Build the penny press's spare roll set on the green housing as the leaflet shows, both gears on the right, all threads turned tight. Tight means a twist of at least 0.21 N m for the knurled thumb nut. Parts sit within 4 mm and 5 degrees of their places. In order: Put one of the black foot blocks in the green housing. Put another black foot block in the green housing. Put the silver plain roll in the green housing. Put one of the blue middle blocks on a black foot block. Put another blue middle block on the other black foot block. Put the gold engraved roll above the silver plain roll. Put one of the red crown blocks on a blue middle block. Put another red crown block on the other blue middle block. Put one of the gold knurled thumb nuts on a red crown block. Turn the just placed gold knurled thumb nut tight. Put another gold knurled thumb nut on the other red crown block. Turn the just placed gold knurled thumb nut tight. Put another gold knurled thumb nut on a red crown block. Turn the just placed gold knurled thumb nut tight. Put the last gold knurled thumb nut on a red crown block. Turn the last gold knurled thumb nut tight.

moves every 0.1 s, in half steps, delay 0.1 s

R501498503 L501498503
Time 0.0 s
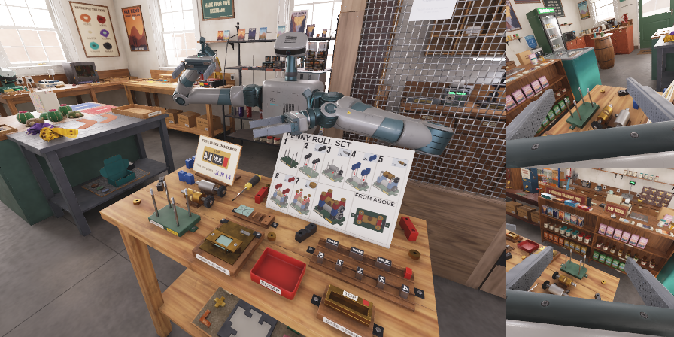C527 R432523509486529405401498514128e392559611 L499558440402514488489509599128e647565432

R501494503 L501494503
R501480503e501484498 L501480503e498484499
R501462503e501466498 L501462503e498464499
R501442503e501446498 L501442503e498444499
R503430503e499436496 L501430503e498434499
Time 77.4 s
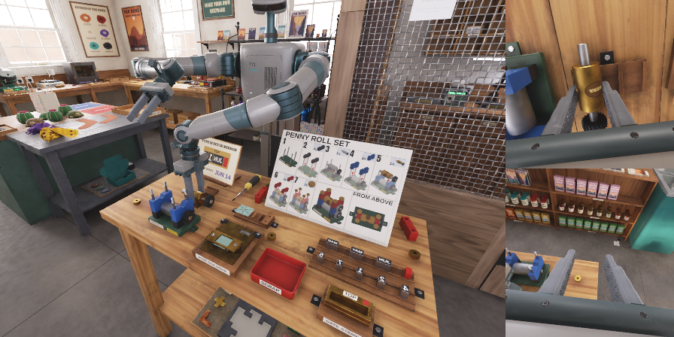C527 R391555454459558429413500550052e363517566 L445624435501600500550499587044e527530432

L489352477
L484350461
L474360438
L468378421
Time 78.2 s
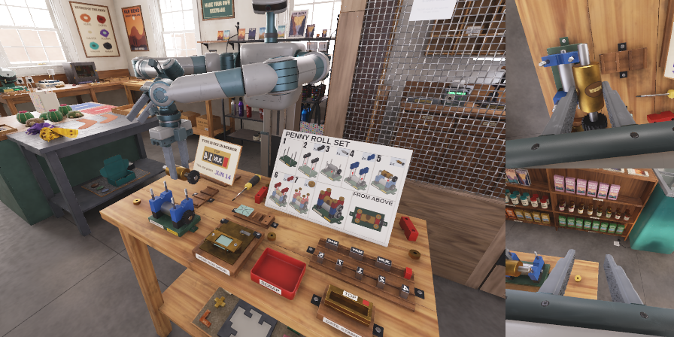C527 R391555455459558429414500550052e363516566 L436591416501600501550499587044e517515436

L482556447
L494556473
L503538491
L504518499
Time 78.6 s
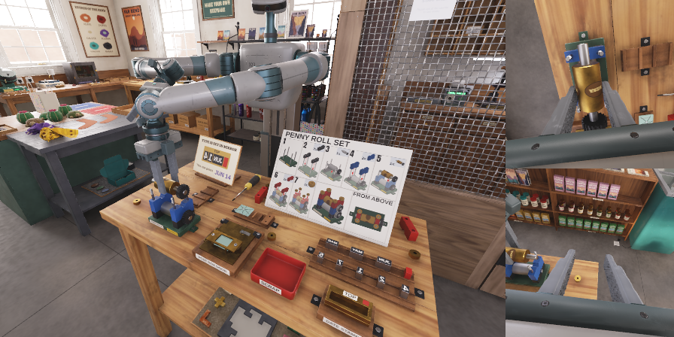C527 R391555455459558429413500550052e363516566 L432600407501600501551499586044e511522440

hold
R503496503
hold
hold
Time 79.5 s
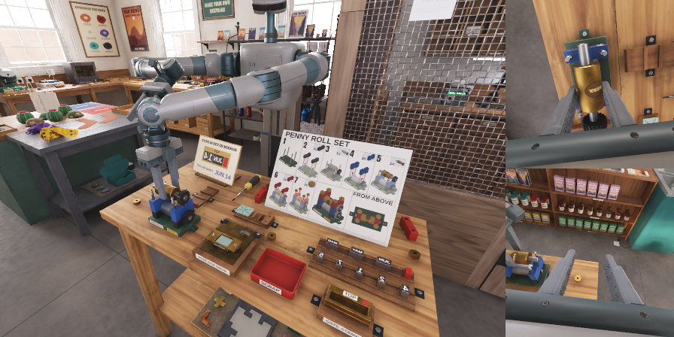C527 R391555455459558429413500550052e363516566 L432602407500600500551500586044e511523440

hold
hold
hold
L504496506500498500500
L504504506
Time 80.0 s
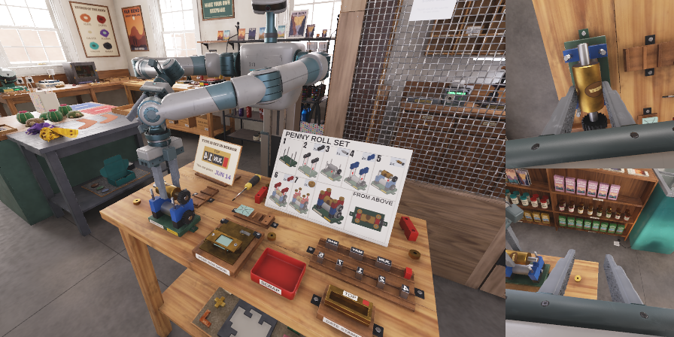C527 R391555455459558429413500550052e363516566 L433602407500600500550500586044e511523440

L504514506
L505522504
L505526504
L505526504
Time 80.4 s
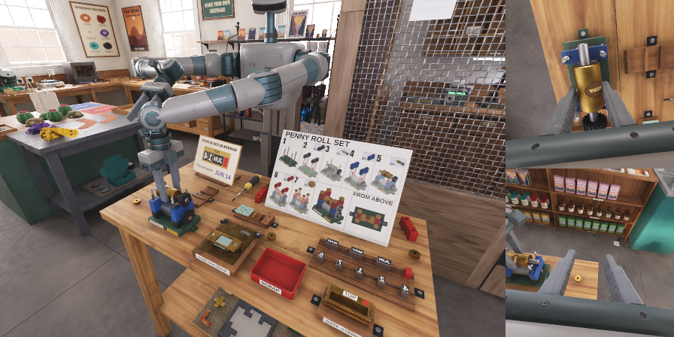C527 R391555455459558429413500550052e363516566 L432607407501600500550499587044e511525441

L505522504
L505518504
hold
hold
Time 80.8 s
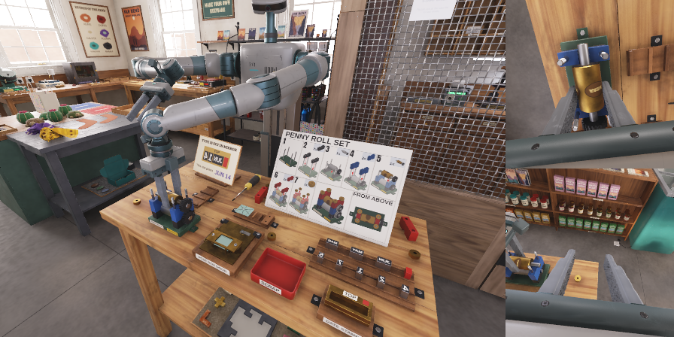C527 R391555455459558429413500550052e363516566 L432611407500600500550500587044e510528441

hold
R528510499501492498540 L506500502500500500540
R553522493503482497540 L506496502500500500540
R587540487508468496520e505512480 L505474504500500500540
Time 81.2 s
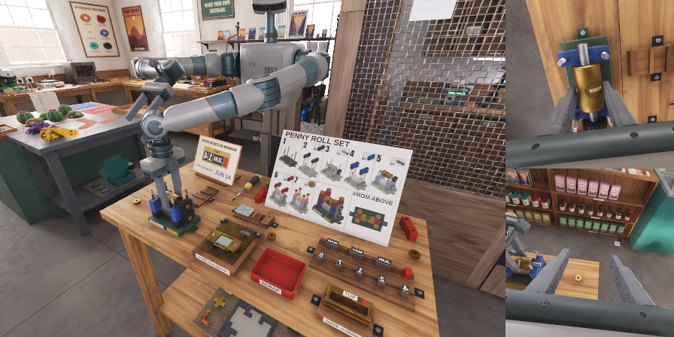C527 R394556455462558428412501547092e363517566 L433611407501600500550500587077e510528442

R610552482510458497500e506516475 L506448502499500502527
R623560479511452498500e510518465 L514418496
R632562479512450496500e512518460 L530404491501498503500
R634562478514450496500 L561418481504498506500
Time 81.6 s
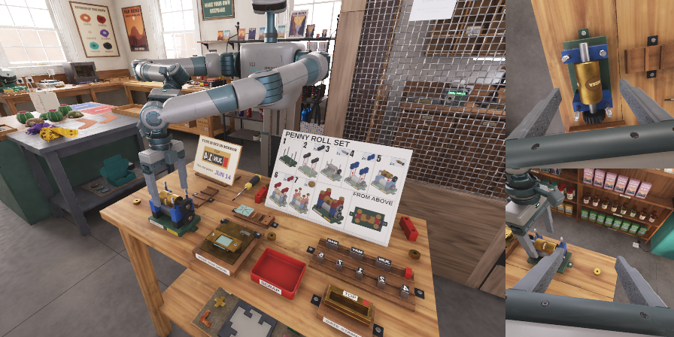C527 R411565451480563425403500526093e364520561 L434602407500600500550500587104e513522438

R634564478513448498500 L593442468506496508500
R633564476513448498500e520520441 L619468456507496511500
R632564473513448500500e524516434 L633486450507494511500
R629562470513448500500e529510427 L636494449509494511500
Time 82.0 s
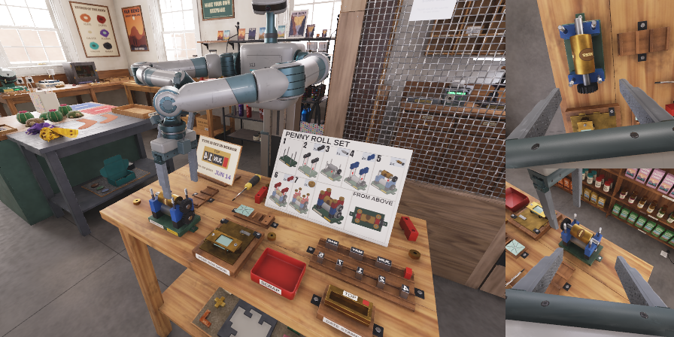C527 R431575447501569427400500498093e367523552 L449594401495600502548501588104e533518428

R627562467515448501500e534508419 L638496450509494511500
R625562467514448503500e540508412 L638496450509494511500
R625562467514448503500e546506408 L638496448506494513500
R624562472511448504500e551498407 L638498448506494513500
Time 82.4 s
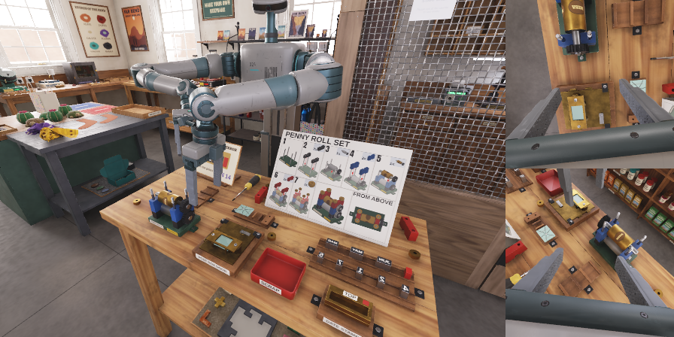C527 R451586442520574436404500471093e373524539 L470594392488599506545500590104e557518422

R623562481511450504500 L639498450506494513500
R624560489511450506500 L639498450507494511500
R623560498511450506500 L639496452507494511500e615506503
R623560504510448508500 L638496454507494511500
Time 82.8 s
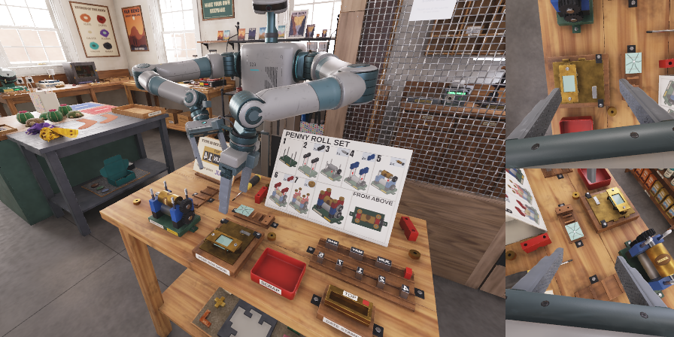C527 R470596439533579448416500446093e382524525 L492594384481598509542500591104e578520421

R621562510510448508500e575498411 L638496456504494512500
R622560514509448510500 L638496460504494512500
R621560518509450510500 L639498463504494512500
R617560523509452510500 L641500466506494513500
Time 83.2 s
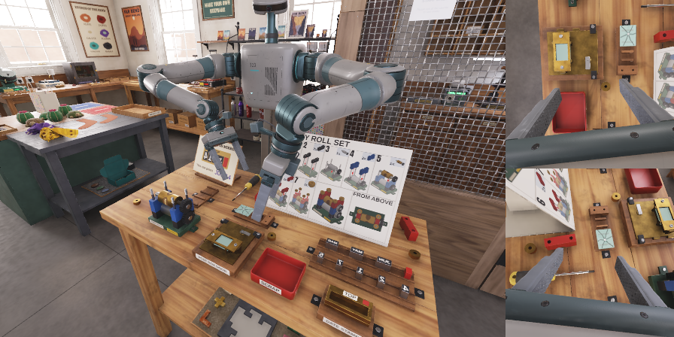C527 R489605440542583463434500425093e394524511 L513594377474596511539500592104e597520424

R608556524508454509500 L642500468506494513500
R590544522506462508500 L641498470504494512500
R568532519502470507500 L641498472504494512500
R540518514501482504500 L641500476504494512500
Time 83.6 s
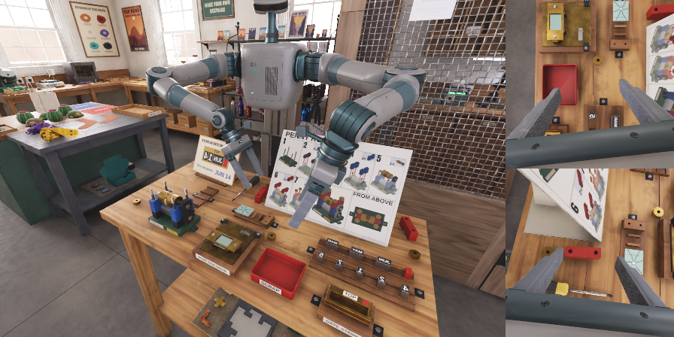C527 R504614443545586476453500412093e406527501 L536595371467594513536500593104e612522429

L641498476504494512500
L644500481504494512500
L644500481504494512500
L644502486504494512500
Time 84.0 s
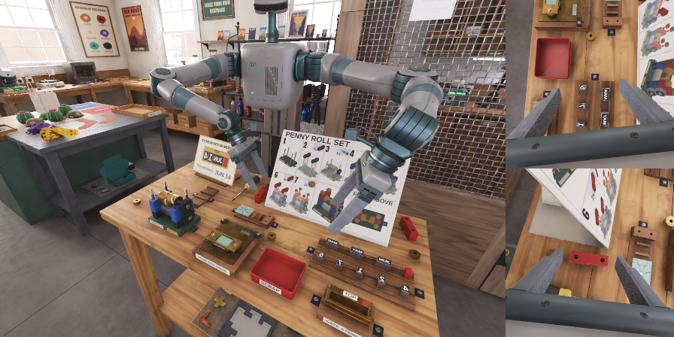C527 R507615444545587478456500410093e408527500 L558595367460591514533500594104e623524434

L646502488504494512500
L644502492504494512500
L645504497504494512500
L643506502504494514500
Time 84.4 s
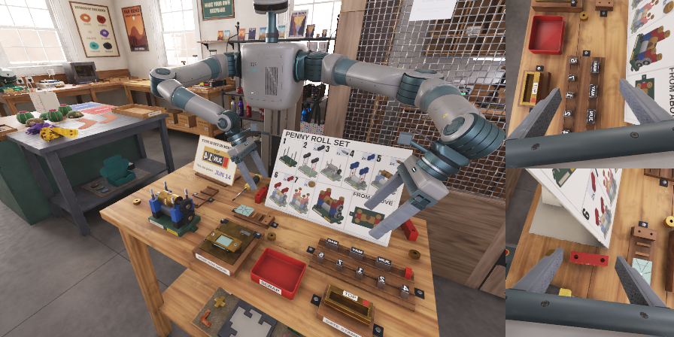C527 R507615444545587478456500410093e408527500 L581596365454587515530500595104e630525439

L642510510504494514500
L641516521504492514500
L638522530504492514500
L633530545503492516500
